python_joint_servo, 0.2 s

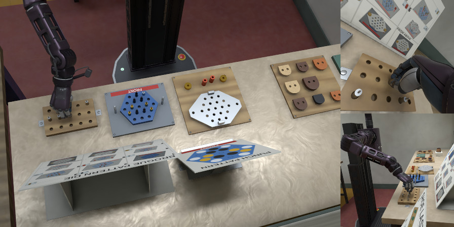R joints 58 90 -88 104 35 -36 73, 425 -473 842, 8 -3 -100, 91 -40 8, 2, tips 13 31 103, 20 46 105, 6 45 105, -8 34 53, -18 33 48. Torso joints 645. Base. Camera 964 -362 1908, -38 20 -90, 29 95 9
arm.servo_j([1.009, 1.579, -1.535, 1.817, 0.615, -0.624, 1.267])
arm.gripper.move(0.002)
arm.move_thumb(0.013, 0.031, 0.103)
arm.move_index(0.020, 0.046, 0.105)
arm.move_middle(0.006, 0.045, 0.105)
arm.move_ring(-0.008, 0.034, 0.053)
arm.move_little(-0.018, 0.033, 0.048)
torso.move(0.645)
base.move(0.000, 0.000, 0.000)

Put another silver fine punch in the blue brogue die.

arm.servo_j([1.042, 1.623, -1.484, 1.866, 0.716, -0.673, 1.162])
arm.gripper.move(0.000)
arm.move_thumb(0.014, 0.040, 0.100)
arm.move_index(0.019, 0.040, 0.103)
arm.move_middle(0.004, 0.040, 0.102)
arm.move_ring(-0.008, 0.034, 0.051)
arm.move_little(-0.017, 0.034, 0.046)
